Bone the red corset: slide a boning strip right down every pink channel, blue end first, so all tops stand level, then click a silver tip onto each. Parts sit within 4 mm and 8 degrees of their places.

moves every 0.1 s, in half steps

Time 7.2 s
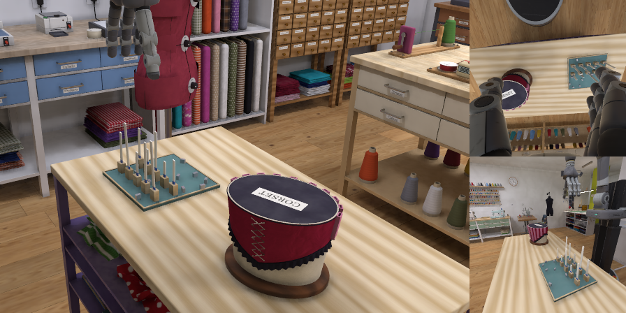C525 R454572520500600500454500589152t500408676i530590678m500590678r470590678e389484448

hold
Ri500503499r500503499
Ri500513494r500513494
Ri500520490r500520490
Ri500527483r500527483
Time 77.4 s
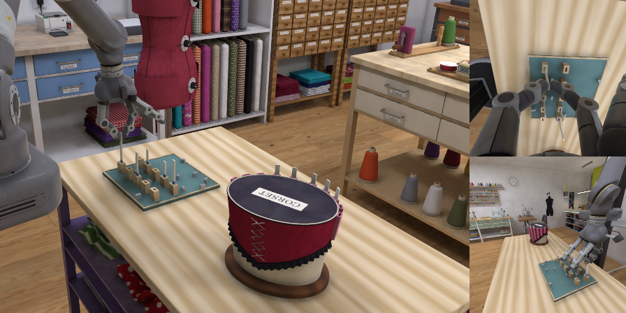C525 R423651608506600504580493560000t500489676i530623658m500512679r470624657e388519535

R501498499t500512494i500498501m500482491r500495504
R501482499t500520489i500494505m500470483r500493506
R500464500t500522488i500492506m500467481r500492506
R500456500i500494505r500492506
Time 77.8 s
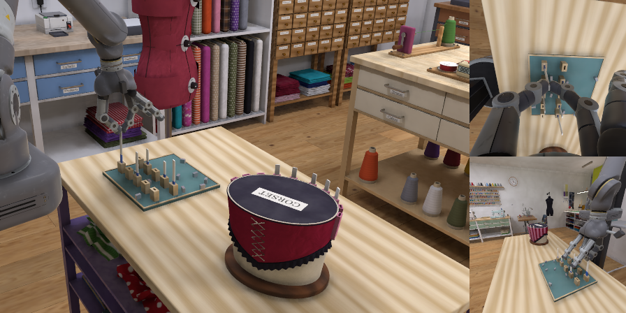C525 R423646608506600505580493560000t500491675i530612667m500510677r470617663e388517533

R500460500i500496503r500492506
R500476500i500498501r500492505
R499492499r500492505
Ri500498501r500492505
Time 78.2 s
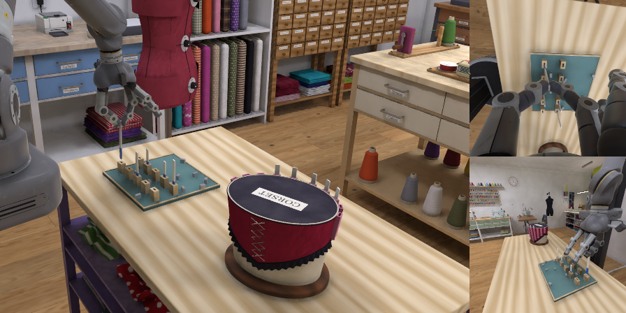C525 R423641608506600504580493560000t500491675i530609670m500510677r470607670e388515531

Ri500495503r500492505
R501498499i500494503r500492505
R507490496500498500500
R516480488500496500500i500495502r500496502
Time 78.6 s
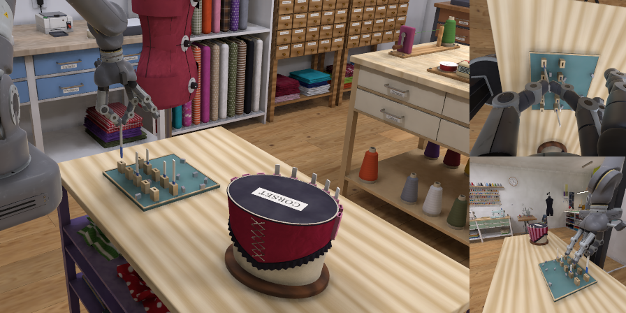C525 R424640608506600505579493561000t500491675i530602673m500510677r470599675e388514531

R538472470499490501500i500494503r500499500
R558468454499484501500
R571466444499478501500i500495502r500499500
R579466438497474500500r500497501
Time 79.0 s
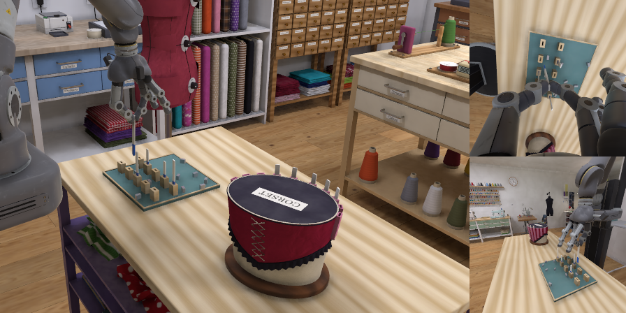C525 R437633597504600505570494571000t500491675i530596676m500510677r470597675e396507524

R582466435497474500500
R580468436497476503500
R582470435496478501500
R583472436497478500500
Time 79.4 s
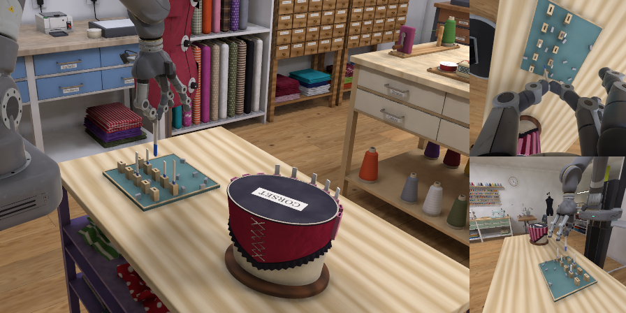C525 R455626582503600504555495583000t500491675i530595676m500510677r470595676e406500515

R580470436497478500500e532484467
R582470435496478501500e529486470
R580470436497478500500
R583470436497478500500
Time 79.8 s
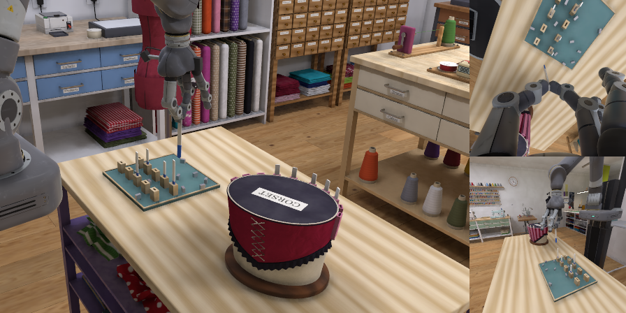C525 R473619568502600503540496592000t500491675i530595676m500510677r470595676e413496507

R582470435497478500500
R581470438497478500500
R580470439497478500500
R582472435497478500500
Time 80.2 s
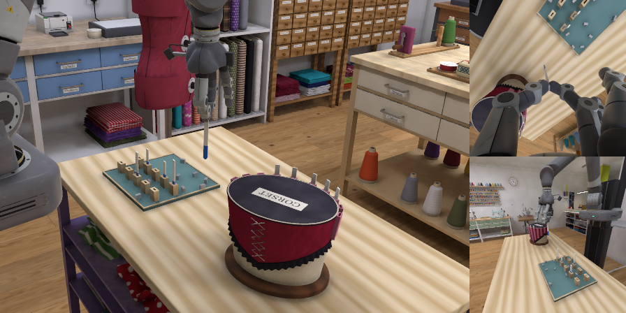C525 R490613554502600502523498597000t500491675i530595676m500510677r470595676e421495501

R582472435497478500500
R582470435497478500500
R581472438497476500500
R580476436497474500500
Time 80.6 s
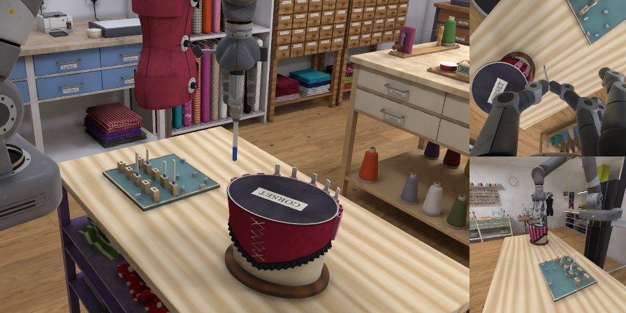C525 R508606539501600500505500600000t500491675i530595676m500510677r470595676e428495496

R576480440496476498500e531510493
R566488447499480499500e527510497
R544502465499488499500
R522512480499496499500
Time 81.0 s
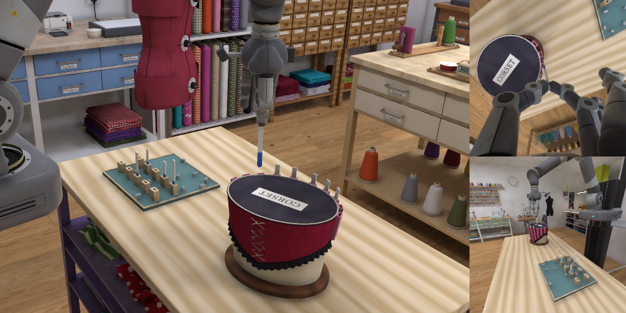C525 R520605529501600499492501600000t500491675i530595676m500510677r470595676e435497495

R507510493
hold
hold
hold
R500504500
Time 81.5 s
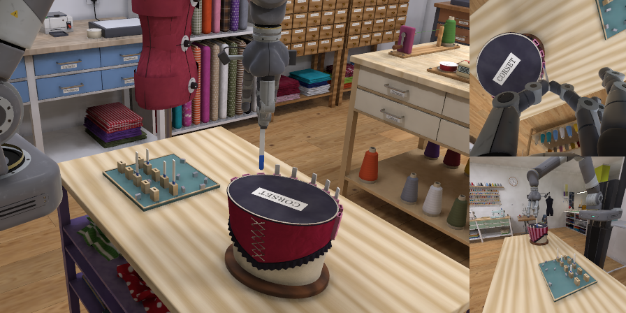C525 R521606529502600499492501600000t500491675i530595676m500510677r470595676e436498495

R499506499
R500508497
R500510497
R500510497
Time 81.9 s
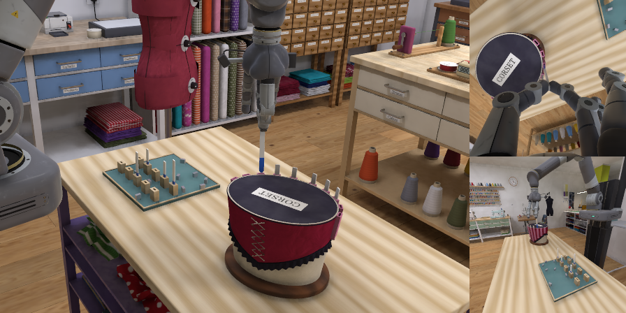C525 R521608528502600499492501600000t500491675i530595676m500510677r470595676e436498495

R500510500
R500508500501498499500
R501508499
R500504497500500500500
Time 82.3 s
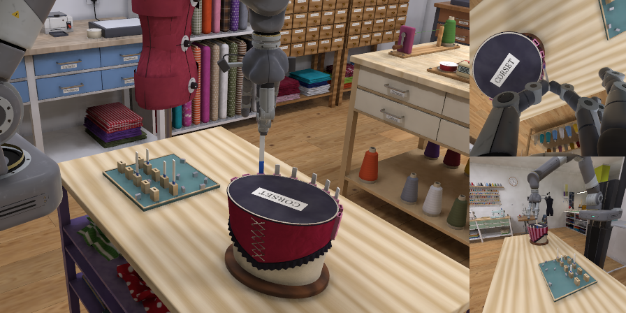C525 R521610528502600500492500600000t500491675i530595676m500510677r470595676e436498495

hold
hold
hold
R500508500
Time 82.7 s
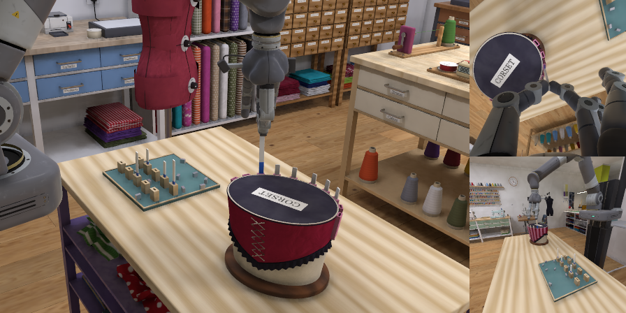C525 R521610528502600500492501600000t500491675i530595676m500510677r470595676e437498495

R501522499
R502542496
R502558493
R502568490
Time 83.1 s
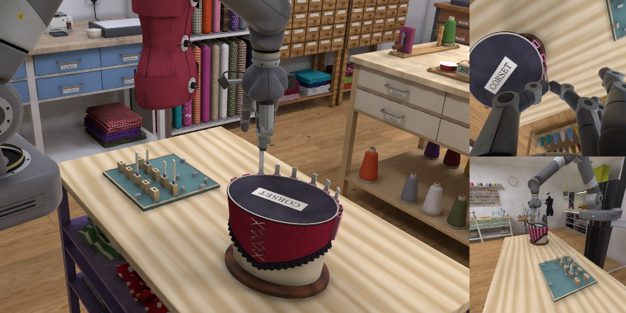C525 R521621527502600499492501600000t500491675i530595676m500510677r470595676e440501497

R503568492
R502556493
R500540494
R499524496
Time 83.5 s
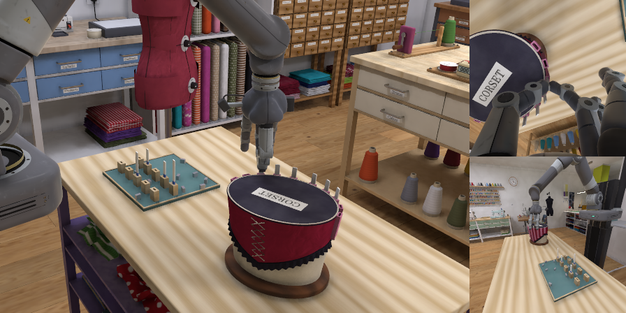C525 R522632525502600499492501600000t500491675i530595676m500510677r470595676e444505499

R500516497
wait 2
Rt500516493m500474487
R500500500t500505498m500491497
Rt500499500m500501500
R500498500t500498500m500502500
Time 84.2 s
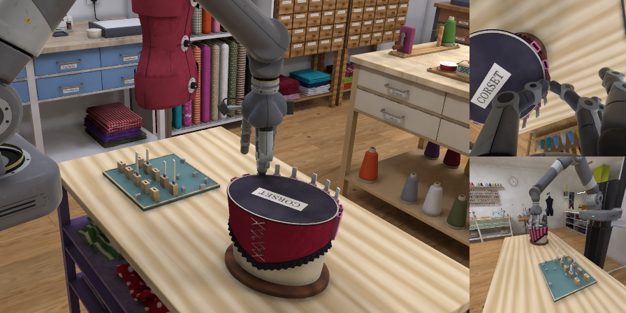C525 R522633525502600500492501600000t500490675i530595676m500512678r470595676e445505499

R499488501t500497499m500503499
R497476506t500496499m500503499
R485466516500504500500t500485500i500514493m500512500r500514492
R474464527501508501500t500484501i500517491m500513501r500517491
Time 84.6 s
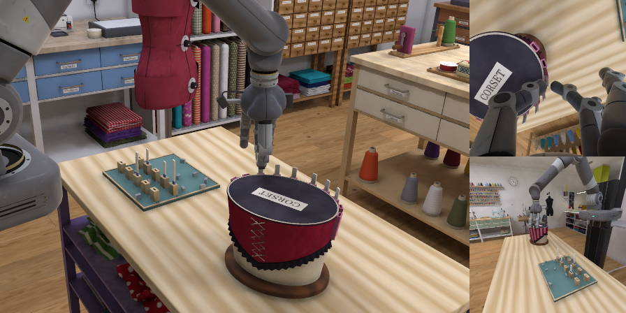C525 R520628527502600500493500600010t500484675i530598675m500517677r470598675e442503499

R462482535501516501500t500487501i500517490r500517490
R459502538501524501500i500516489r500515490
R453514544503530500500i500513490r500513490
R445520549503534500500i500509493e466500529
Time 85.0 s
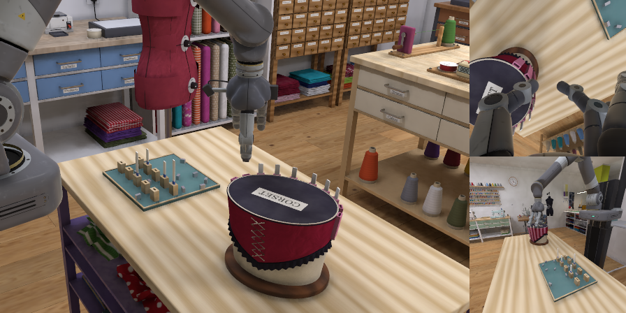C525 R511627536502600501510499599032t500472676i530621660m500527678r470619662e436501501

R436524554503534500500t500499500r500505496e463502534
R430526560503534500500i500504496r500503498
R430528563503534500500i500503497
R427528563503534500500
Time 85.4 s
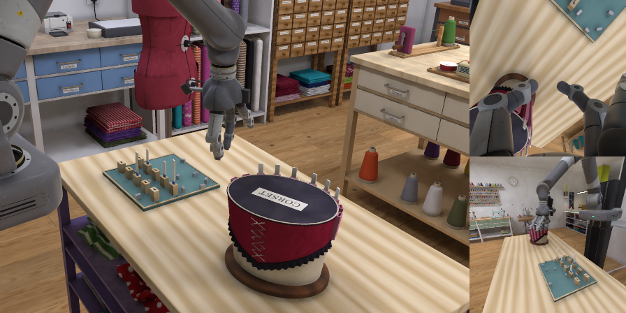C525 R497633549502600502536497593033t500471676i530622659m500527678r470624658e428502509

R426528567503534500500i500504496r500501499
R426530564503534500500i500504496
R431530561503534500500
R436528557503534500500
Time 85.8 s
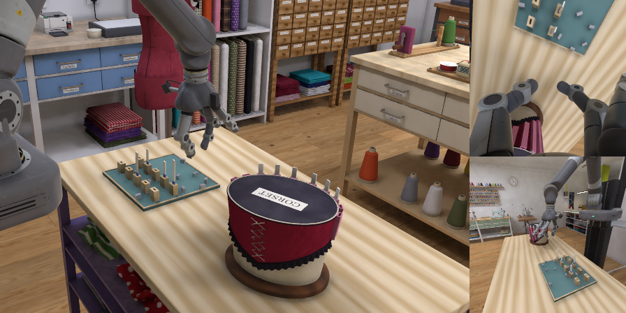C525 R481640563503600503560496580033t500471676i530622659m500527678r470623658e419505517

R443524550503534497500
R449524542503532497500e454518532
R453526541503524500500
R458528537503516500500
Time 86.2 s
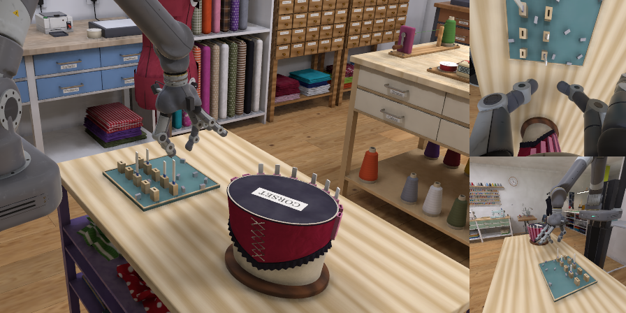C525 R469645573505600504577494564033t500471676i530622659m500527678r470623658e410509524

R472528526501510499500
R485524511
R496512504
R500504500
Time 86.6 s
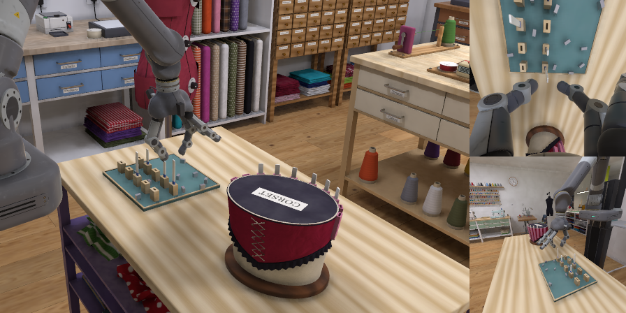C525 R465650577506600504580493560033t500471676i530622659m500527678r470623658e408512528

hold
hold
R500506500t500504500i500503497m500496500
R500514500500502500500t500505500m500495500
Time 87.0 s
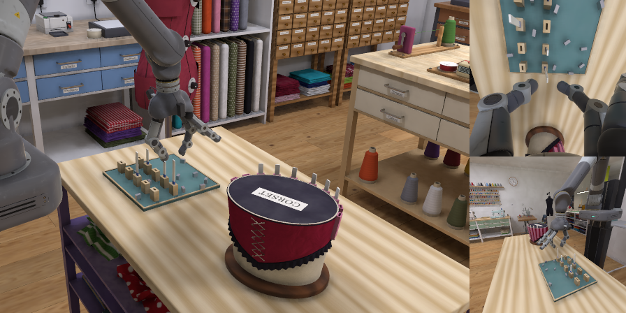C525 R465651577506600504579493560032t500471676i530622659m500526678r470623658e408512528

R500522500t500505500
R500526500t500505500i500503497m500495500
R500524497t500505500m500495500
R500516500t500505500m500495500
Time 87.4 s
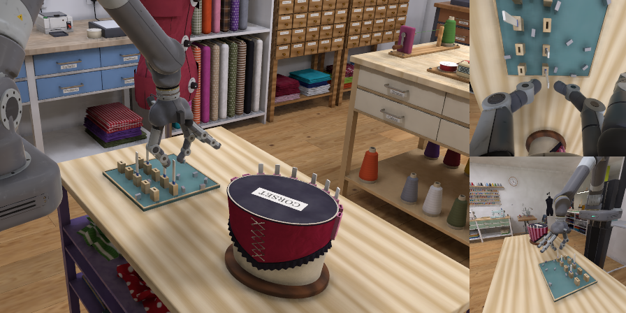C525 R465656577506600504580493560019t500477676i530621660m500520678r470623658e410515530

R500508500t500505500m500495500
Rt500505500m500495500
Rt500505500m500495500
Rt500505500m500495500
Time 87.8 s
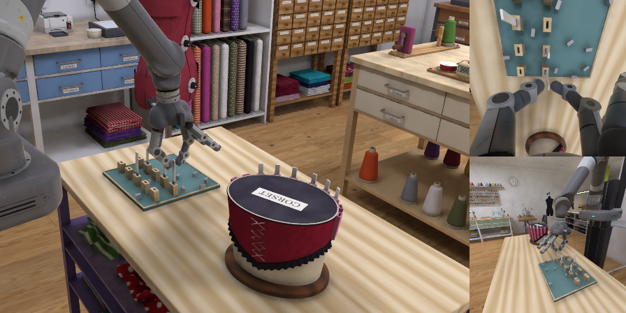C525 R465657577506600504580493560008t500483676i530621661m500514678r470623658e410515531

Rt500505500m500495500
Rt500505500m500495500
Rt500505500m500495500
Rt500504498m500493497r500501499
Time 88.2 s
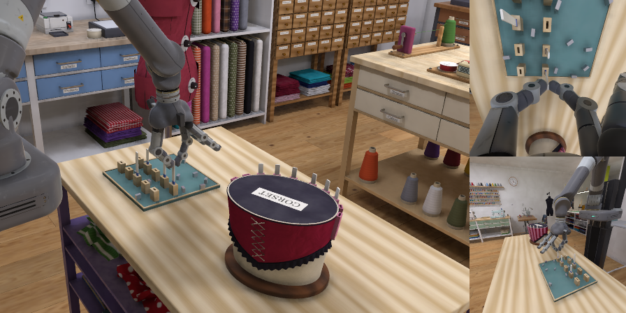C525 R465657577506600504580493560000t500487676i530621661m500510679r470623658e410515531

Rt500512494i500501499m500480489r500498502
R500498500t500519489i500497503m500468481r500494505
R500482500t500521488i500493505m500467480r500491507
R500464500t500522489i500493506m500467480r500491507
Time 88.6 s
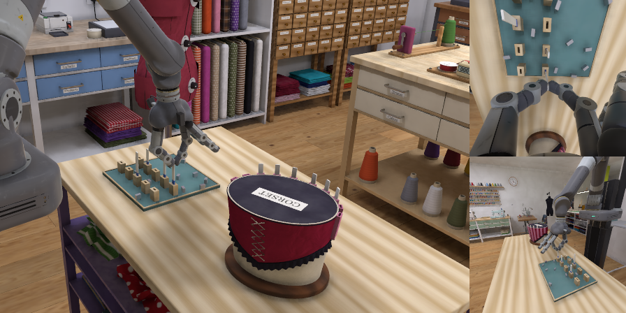C525 R465655577506600504580493559000t500489675i530616664m500509677r470616665e410515530

R499456499t500521489i500492506r500494504
R499460499i500492505r500498502
R500476500r500499500
R501492501
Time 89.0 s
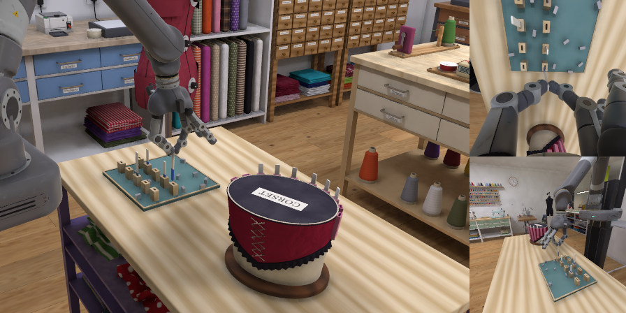C525 R465648577506600504580493560000t500489675i530606671m500509677r470608670e408510526

Ri500495503r500498501
Ri500493504r500494504
R500498497
R504490496
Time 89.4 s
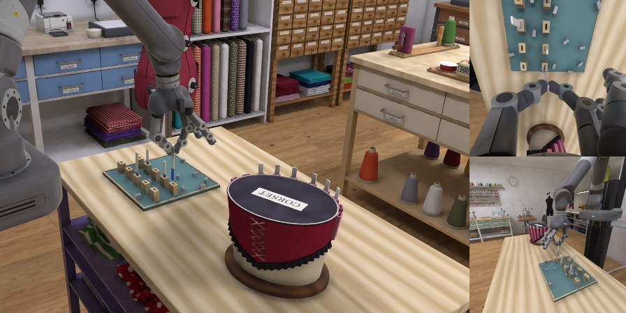C525 R465647577506600504580493560000t500489675i530600674m500509677r470603673e408510526

R512478489500502500500r500500499
R529462476500506500500
R544452462500508503500i500499500m500466480r500500499
R557446452500512503500r500495502
